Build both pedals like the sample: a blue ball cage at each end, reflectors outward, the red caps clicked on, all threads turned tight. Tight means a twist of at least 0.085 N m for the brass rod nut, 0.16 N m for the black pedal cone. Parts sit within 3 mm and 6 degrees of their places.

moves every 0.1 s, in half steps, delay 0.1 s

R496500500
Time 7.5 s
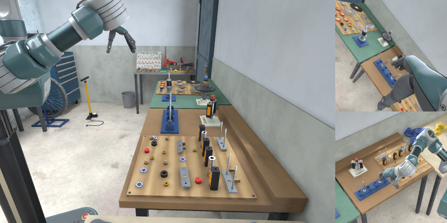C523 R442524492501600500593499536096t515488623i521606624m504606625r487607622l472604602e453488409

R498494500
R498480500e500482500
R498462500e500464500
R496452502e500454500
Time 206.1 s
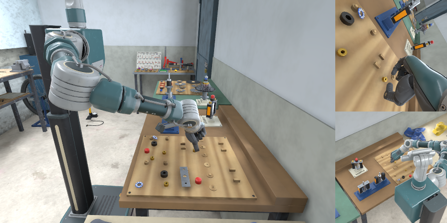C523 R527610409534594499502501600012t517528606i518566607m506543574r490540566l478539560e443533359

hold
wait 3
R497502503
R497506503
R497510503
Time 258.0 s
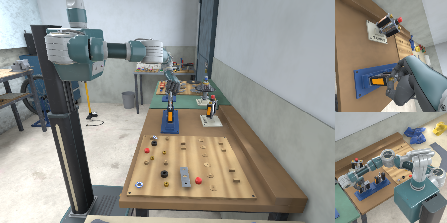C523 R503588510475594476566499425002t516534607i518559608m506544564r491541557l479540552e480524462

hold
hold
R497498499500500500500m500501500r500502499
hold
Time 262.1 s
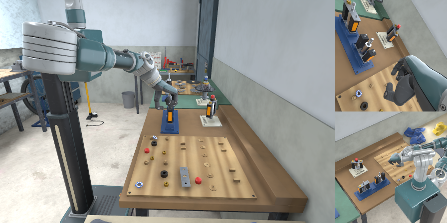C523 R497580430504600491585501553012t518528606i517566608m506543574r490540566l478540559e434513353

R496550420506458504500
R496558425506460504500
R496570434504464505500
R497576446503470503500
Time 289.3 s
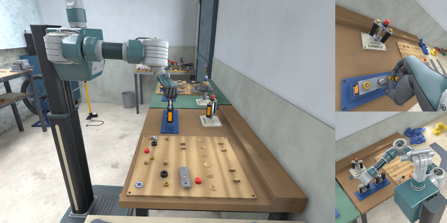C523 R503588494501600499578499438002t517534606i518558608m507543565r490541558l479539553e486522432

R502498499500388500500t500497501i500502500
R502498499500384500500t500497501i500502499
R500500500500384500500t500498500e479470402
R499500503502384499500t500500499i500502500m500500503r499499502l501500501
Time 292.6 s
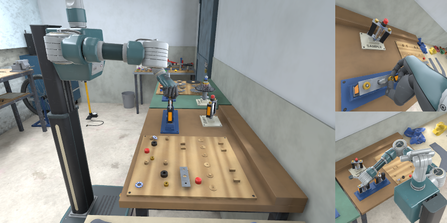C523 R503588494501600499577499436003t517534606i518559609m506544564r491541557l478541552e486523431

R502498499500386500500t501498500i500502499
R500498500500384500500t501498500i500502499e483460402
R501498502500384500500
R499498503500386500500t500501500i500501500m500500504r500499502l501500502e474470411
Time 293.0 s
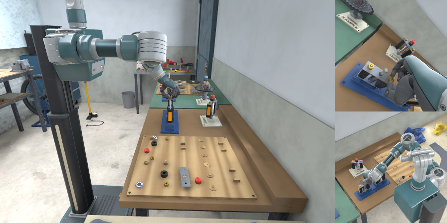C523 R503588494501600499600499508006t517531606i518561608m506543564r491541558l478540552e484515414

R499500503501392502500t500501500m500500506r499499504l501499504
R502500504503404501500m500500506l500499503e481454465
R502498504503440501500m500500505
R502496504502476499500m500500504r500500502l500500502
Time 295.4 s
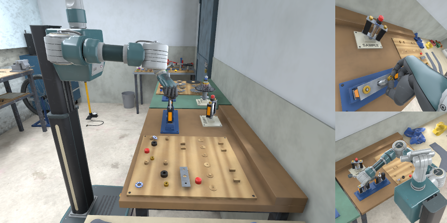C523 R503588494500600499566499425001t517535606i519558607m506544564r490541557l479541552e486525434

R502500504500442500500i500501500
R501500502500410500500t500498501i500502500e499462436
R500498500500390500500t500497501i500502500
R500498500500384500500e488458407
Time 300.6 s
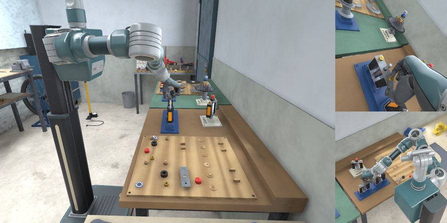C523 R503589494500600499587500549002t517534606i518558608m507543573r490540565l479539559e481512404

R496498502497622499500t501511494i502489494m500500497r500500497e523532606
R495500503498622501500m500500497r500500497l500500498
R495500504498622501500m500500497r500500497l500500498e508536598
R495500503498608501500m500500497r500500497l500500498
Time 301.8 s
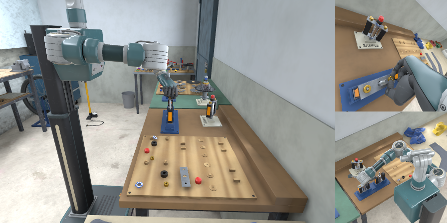C523 R503588494501600499566499425002t517535606i518558608m507544563r490542557l478541552e486525434

hold
hold
R498498501500484500500t502510495i502490495e501482493
R498498501500464500500t501505498i501495498e502460481
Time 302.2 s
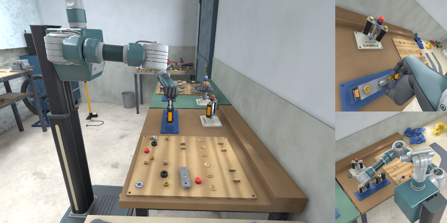C523 R503588494501600499566499425002t517535606i518558608m507545563r490542556l478542551e486525434

R500498500500430500500t499500500i500500499
R500498500500402500500t499499500i500501500
R500498500500388500500t500498500i500502499
R500500500501386502500t500497501i500502500
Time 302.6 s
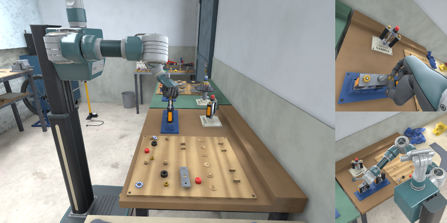C523 R503588494501600499592499462003t517534606i518559608m507545563r490543556l478542551e486517426

R501500502501384502500e479470402
R501498502502384499500t500499499
R501498502502392499500t500500499i500502500m500499505r500499504l500499502e475470426
R499500503501400502500m500498507l501498505
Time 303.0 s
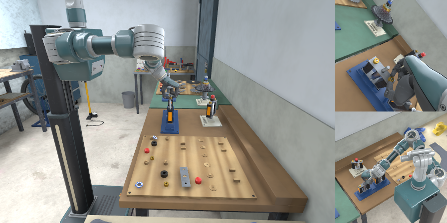C523 R504588494501600498591500542007t518531607i518561608m507545563r490543556l478542551e482511407

R502498504503428501500m500499507e487460482
R503498505504466500500m500500506r500499505l500500503
Rr500499505l500500503
R498500501500500500500r500499505l500500502
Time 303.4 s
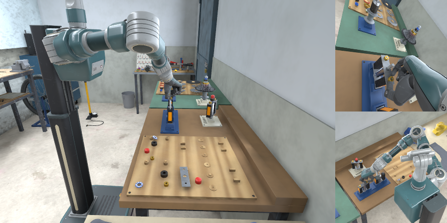C523 R504588495501600499558500581007t518531606i518563608m507543571r490541561l479540556e479505401

R498500501i500499500m499500502l501499503
R498500501498504501500t500505500i500495500
R496502502498510501500
R496502502498534501500i500495500
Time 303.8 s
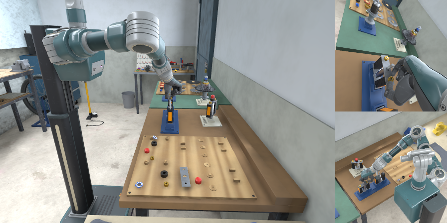C523 R504588494501600499559500581005t518532606i518562608m506543574r490540566l479539560e479505401

R496502500500570500500t500498500i500499499
R496500502500596500500t501503498i501495497m500501498r500500498l500500498e518542540
R496500502499612498500t501508496i502491495m500500497r500500497l500500497
R497500503499618498500t501511494i502489494m500500497r500500497l501500497e526528594
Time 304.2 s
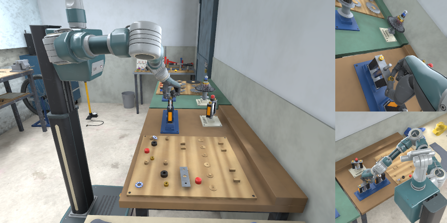C523 R504588494500600499587501549003t517533606i518559608m506543574r490540566l479539559e481511404

R495500504499622498500t502510495m500500497r500500497l501501497
R495500504497622499500t503511495i502490495m500500497r500500497
R495500503498622501500m500500497r500500497l500500498e508544598
R495500504498608501500m500500497r500500497l500500498e500554577
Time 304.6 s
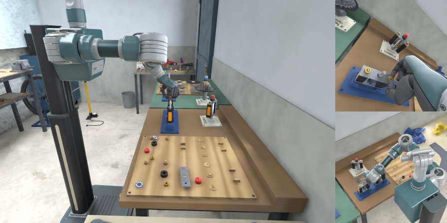C523 R503588494501600500594499467001t517535606i518558607m506543569r490540562l479540555e486519423

R497498503497566499500m500500497l500500498
R496500502498524501500m500500497r500501497l500501498
hold
Rt502508496i501491496m500501498l500501498
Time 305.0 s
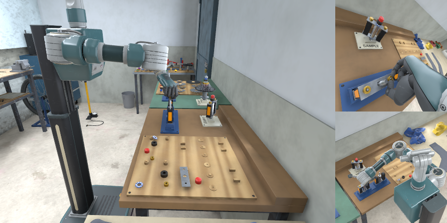C523 R503588494501600499566498425001t517535606i519558608m506543566r490540559l479540553e486526433

Rt502505497i501495497r499501499
Rt501504498i500496498m500501499
R499500503500488500500t500502499i500498499r500501500e501486497
R499500503500472500500t500501500i500500501m500499501r501499501l500500501e502466490
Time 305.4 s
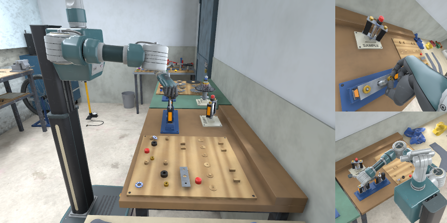C523 R503588494501600499566499425002t517534606i519558608m506544564r490541557l478541551e486526434

R500500500500442500500t500499500i500501500e503450468
R500500500500412500500t500498500i500501499
R500500500500392500500t500497501i500502499
R502498499501384502500
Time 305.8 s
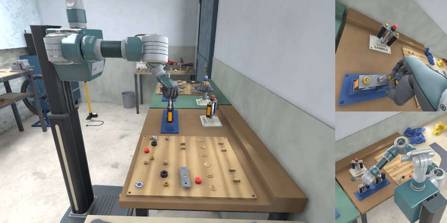C523 R503588494501600499590499456004t517533606i518560608m506543565r491540558l478541552e486518427

R500498500501384502500t500499500i500502500
R501498502502384499500m500500504r499500503l500500502e475476403
R499500503502390499500t501500499m500500506r499500504l500500503
R499500503500398500500t501500500m500500506r500499504l500500503e479464450
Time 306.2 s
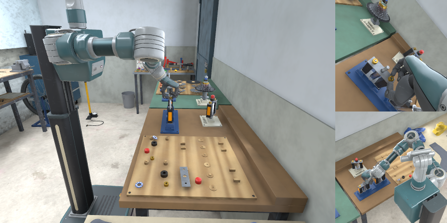C523 R503588494500600498593500536007t517531606i518562608m506543566r491540558l478541553e482513407

R502500504501418502500m500500505r500500502l501498505
R504496505503454501500m500500502r500500502l501498503
Rm500500502r500500502l501499503
Rr500500502
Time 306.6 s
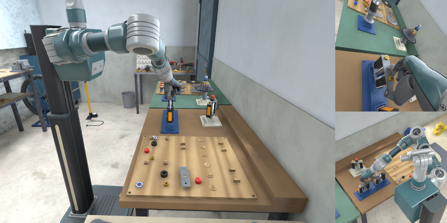C523 R504588494501600499559501581007t518531606i518563608m506543572r490540563l479539558e479506401

R498500501500500500500r500500502
Rm500501501
Rr500500501
hold
Rt500502500i500498500
R497500503500506500500t500505500i500495500
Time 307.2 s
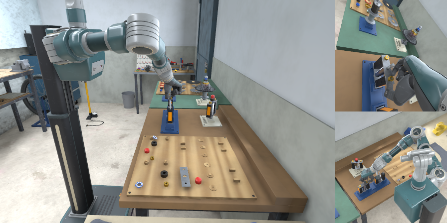C523 R504588494500600499558501582007t518531606i518563608m506544574r490540565l479539559e479506400

R497500503500514500500
R496502502500544500500t500501500i501495500
R496502500500578500500t501501498i501497498e513536523
R496500502499604498500t501506496i501493496m500500497r500501498l500500498
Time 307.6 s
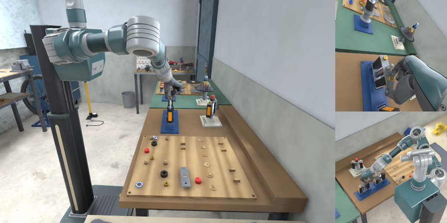C523 R504588494500600499569501573003t517534607i518559608m506544574r490540565l479539559e480509401

R497500503499616498500t502511494i502491494r500500497e526534580
R495500504499620498500t501510495m500500497r500500497l501500497
R495500503499622498500t502511495i502490495m500500497r500500497e520534605
R495500503498624501500m500500497r500500497l501500498
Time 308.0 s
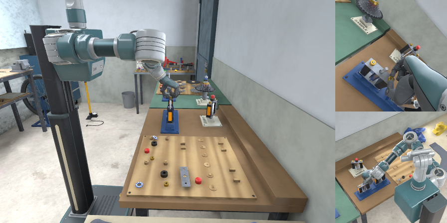C523 R504588494501600500600499503002t517534605i520558607m506544571r490540563l479539557e484516414

R495500504498624501500m500500497r500500497l500500498e506534599
R494500505498596501500m500500497r500500497l500500498
R495500504497550499500e498526538
Rm500500497r500501498l500501498
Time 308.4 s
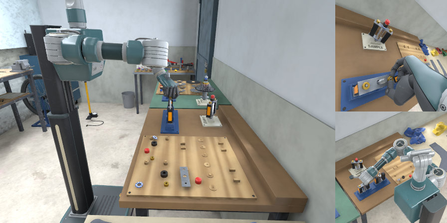C523 R503588494501600499571499430001t517535606i520558608m506544567r491540559l479539554e486523432

hold
hold
R499500503501484502500t501506497i500494497
R499500503501464502500t499500500i500499500m500500501r500499501l500499501
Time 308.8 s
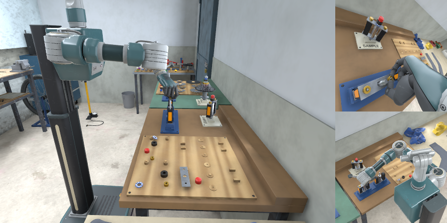C523 R503588494501600499566498425001t518535606i520558608m506544564r491541558l479540552e486525434

R499500503500432500500t500499500i500501500
R500500500500404500500t500498500i500502500e499458430
R500500500500388500500t500497501i500502500
R500498500500384500500t500497501e486460403
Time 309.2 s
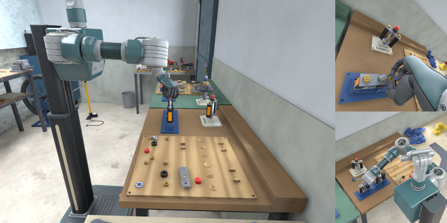C523 R503588495501600499592499461004t517534606i520560608m506544565r491540558l479539553e486520425

R500498500500384500500t500498500i500501500
R501498502500384500500t500500499i499502499m500500504r500500503l500500502e474472406
R501500502502392499500m500500506l500500503e475468426
R499498503503398501500t500501500i498501500m500500506l500500503
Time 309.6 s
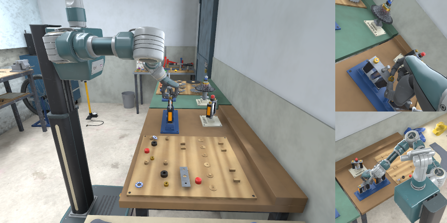C523 R503589494501600498591500541007t517531606i520562608m506544566r491539559l479539554e482513406

R502496504503426501500m500500504r500500502l500500504
R502498504502466499500m500500503l501499502
Rr499500502l500500502
Rr499500502l500500501
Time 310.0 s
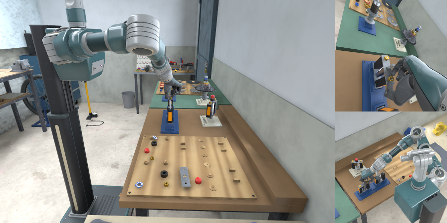C523 R504588494501600499558500581007t517532606i518563608m506544573r491539563l479539558e479506400

Ri500499500m500500501r499501503l500500501
R501500502501504502500t500505500i500495500
R501500502501510502500
R498500501498536501500i501495500
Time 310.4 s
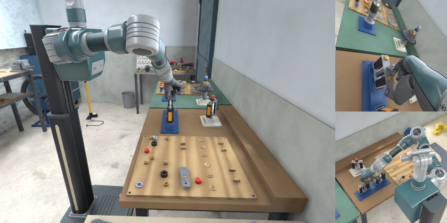C523 R504588494501600500560500580003t517534606i518560608m506543574r490540566l478539559e479507400

R496502502498572501500t500499499i500498498e512532521
R496500502500598500500t501504497i501494496m500500498r500500498l501501498
R497500503499614498500t502509494i502490494m500500497r500500497e525534574
R495498503499620498500t502510495m500500497l501500497
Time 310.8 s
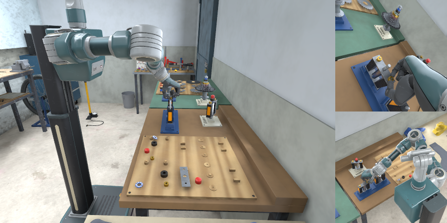C523 R504588494500600500592500539002t517534606i518558607m506543573r490540565l479539558e481512404

R495500504497622499500t501511495i502490495m500500497r500500497l501500498e523532606
R495500503498622501500t501511495m500500497r500500497l500500498
R495500504498624501500m500500497l500500498e508532602
R495500504498606501500i502489494m500500497r500500497l500500498e501538579
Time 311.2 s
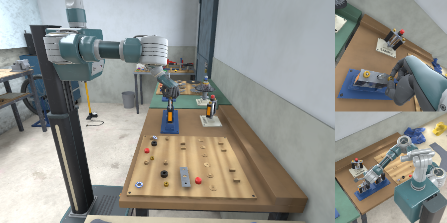C523 R503588494500600500589500455001t517535606i519558608m506543569r490540561l479540555e486520423

R495500504497560499500
R496500502498520501500m500500497r500501497l501501498
hold
hold
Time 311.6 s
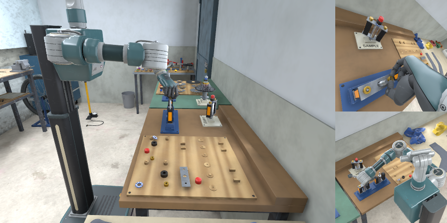C523 R503588494501600499566499425001t517535606i520558608m506544565r490541558l479540553e486525434

Rt502511494m500501498r500501499l500501499
hold
R497502503
Rm500501499r500501499l500501499
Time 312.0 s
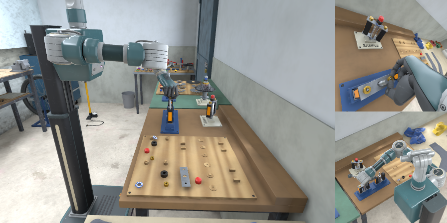C523 R503588494500600499566499425002t517535606i520558608m506544563r490541557l479541552e486525434

hold
hold
R499502503500484500500t501507497i500493497
R499502503500464500500t500501500i500499500
R499502503500430500500t500499500i500501500
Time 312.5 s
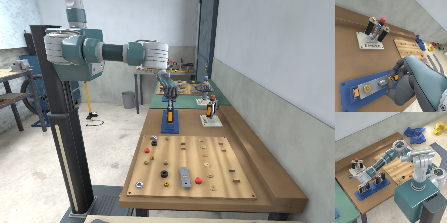C523 R503588494501600499571499430002t517535606i519558608m506545562r490542556l478542551e486524433

R501500502500402500500t500498500i501502500e499460426
R500500500500388500500t500497501i500502500
R500498500500386500500t500497501i500502500e486466403
R500498500501384502500t500498500e479466402
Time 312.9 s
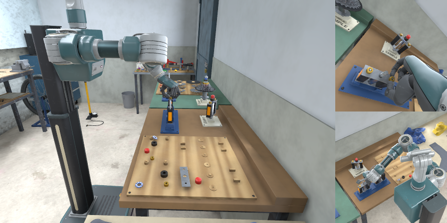C523 R503589495501600499600499491006t517532606i520561608m506545562r490542556l478542551e485518421

R501500502503384501500t500500499m500499501r500499501l500499501
R501500502502392499500i499501500m500499505r500499502l501498503e475470428
R499500503502400499500i499501500m500499505
R502498504502426499500r500500502
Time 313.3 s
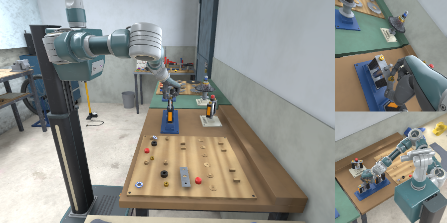C523 R503589494501600498576500565007t517531606i519562608m506544566r490541558l479541553e481511403

Rm500500502r500500502l500500502
R501498502501492502500m500500502
Rm500499504r500500502l500500503
Rt500500501i499500500m500499504r500500502l500500502
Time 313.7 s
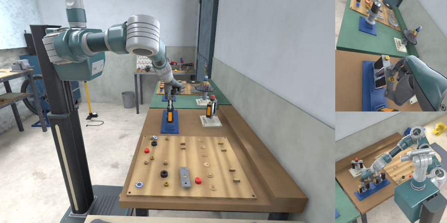C523 R504589495500600499558500582007t517532606i519563608m506544569r490541560l478540555e479507400

Ri499499500m500500505r500499506l500499504
R499500503500504500500t500505500i500495500
R499500503499510498500t500505500
R496500502499536498500t500503500i501495500
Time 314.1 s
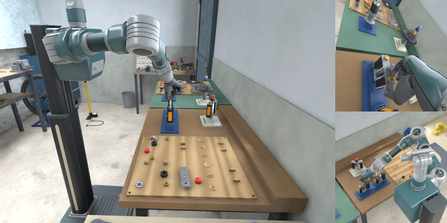C523 R504589495500600499559500580003t517534606i518560608m506543574r491540566l478539559e479507400

R496500502500572500500t500500499i500498499e511536519
R496500502500600500500t501505496i501494496m500500497r500500498l501500498
R497500503499614498500t502510494i502491494r500500497e525534574
R497498503499620498500t502511494i502490494m500500497l501500497
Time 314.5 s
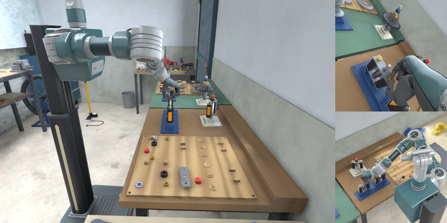C523 R504589494500600500592500539002t517534606i518558608m506544573r491540565l479539558e481513404

R495498503499624498500t502511495i502489495m500500497r500500497e522530604
R495498503498624501500m500500497r500500497l500500498
R495500504498622501500i502489494m500500497l500500498e507536600
R495500504498604501500m500500497r499500497l500501498
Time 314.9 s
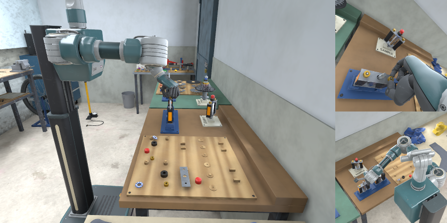C523 R503588494501600500589499454002t517534606i519558608m506544569r491540562l479539556e486520423

R495500504497560499500
R497500503498522501500m500500497r500501497l500501498
hold
Rm500500497r500501498l500501498
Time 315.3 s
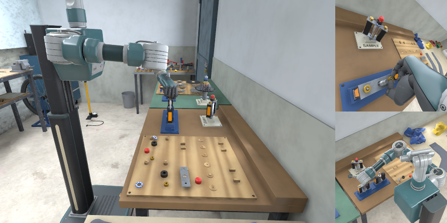C523 R503588494501600499566499425002t516534606i518558608m507544565r490540559l479541553e486525434

R497500503500494500500t502507497i502493497m500500499l500500499
R499500503500480500500t500501499i500499499m500500501r500500501l500500501e502474490
R499500503500456500500t500499500i500501500m500500502r500499501e503458477
R501500502500422500500t500498500i499501500
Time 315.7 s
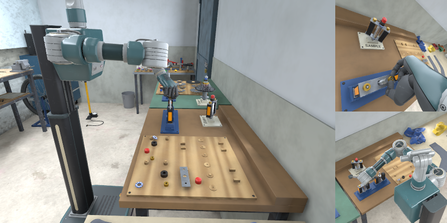C523 R503588494501600499573499431002t517534606i518558608m507544565r490541558l478541553e486523433

R500500500500396500500t500497500i500502500
R499500498500386500500t500497500i500502500
R500498500500384500500i500502500
R501498502500384500500t499500500e477472403
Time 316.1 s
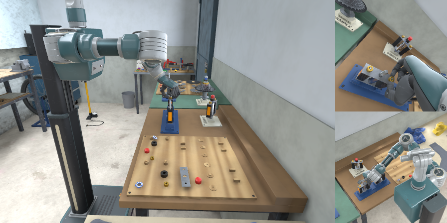C523 R503589494501600499600499497007t517531606i518561608m507544566r490540558l478541553e485516420

R501498502500386500500t500501500i500501500r500500501
R499500503501392502500i500501500m500500503r500500502l500499502e476464434
R500498504503404501500
R502498504502440499500m500500503r500500502l501499502
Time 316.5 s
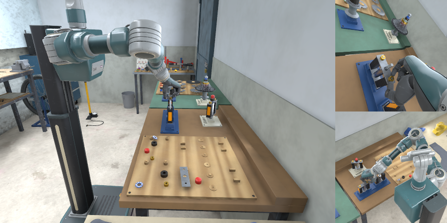C523 R503589494501600498572501570007t516531606i518562608m507544567r490540560l478540554e481509403

R502498504502476499500t501500500m500500504r500500503l501499502
Rm500500504r500501503l501499503
Rm500500504r500501503
Rt500503501i500497500r500500503l500500503
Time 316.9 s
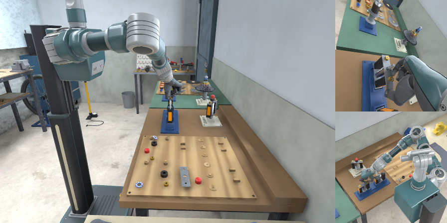C523 R504588495501600499558500582007t517531606i518563608m507544572r490540563l479539557e479506401

R498500501501508502500t500505500i500495500
R498500501501520502500i500495500
R496500502500552500500t500498500e507524510
R496500502498584501500t501502498i501496497l500500499
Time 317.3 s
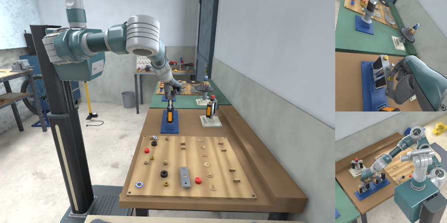C523 R504588494500600500566500575002t517534607i518559609m507543574r490540566l479539560e479507400

R496500502500606500500t502507496i502492495m500500497r500500497l500500497e522534558
R496500502499618498500t502512494i502490494l501500497
R495500504499622498500m500500497r500500497e525534601
R496500506497622499500t503512494i502490495m500500497r500500497l501501497
